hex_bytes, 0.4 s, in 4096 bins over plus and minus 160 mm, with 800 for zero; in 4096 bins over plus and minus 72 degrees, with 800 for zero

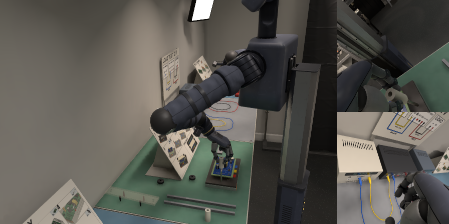R 269 509 1692, -1 100 0, -49 -1 87, 24, tips 16 20 106, 16 74 107, 6 43 74, -10 40 66, -21 39 59. L 206 681 1133, 2 100 -1, -95 2 30, 14, tips 16 -32 125, 24 -60 125, 6 -62 125, -10 -43 56, -22 -42 51. Base. Camera 822, -2 36 93, 100 5 0

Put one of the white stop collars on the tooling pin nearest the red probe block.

800800800800800800C038008008008008008008008008008008008008008008007FC80584F800800800FFF7FB7E47F9800800800800800800800800800800800800800800800
